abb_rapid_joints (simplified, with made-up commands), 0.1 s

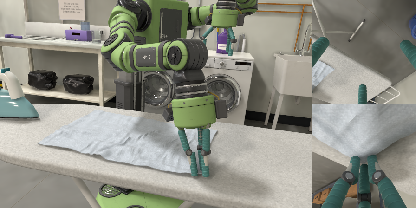R joints 56 46 -30 51 48 -81 -23, 603 -513 896, 30 -10 -95, -19 97 -16, 13. L joints 103 2 -84 88 103 -97 87, 405 -75 1072, 0 0 -100, 0 100 0, 102. Torso joints 729. Camera 809 -921 1177, -60 74 -31, 77 64 4
T_ROB_R: MoveAbsJ [55.9,46.0,-29.7,51.4,48.1,-81.1,-22.7], v10, fine, tool0;
T_ROB_R: g_MoveTo 13.1;
T_ROB_L: MoveAbsJ [103.2,2.4,-83.7,87.8,103.0,-97.3,87.1], v10, fine, tool0;
T_ROB_L: g_MoveTo 102.0;
Set_torso [729.1];

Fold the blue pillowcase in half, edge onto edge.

T_ROB_R: MoveAbsJ [57.8,45.1,-30.0,49.0,47.7,-80.5,-24.1], v100, fine, tool0;
T_ROB_R: g_MoveTo 13.2;
T_ROB_L: MoveAbsJ [103.2,2.2,-83.7,87.5,103.0,-97.3,86.9], v20, fine, tool0;
